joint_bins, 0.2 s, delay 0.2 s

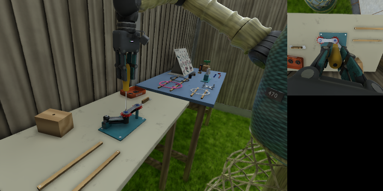R joints 128 37 57 112 -65 -72 -70, 666 -117 235, 0 0 -100, 73 68 0, 25. Torso joints 594. Camera 609 415 369, -2 -93 -38, -100 0 6

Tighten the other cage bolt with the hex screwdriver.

137 121 116 128 136 136 206 0 127
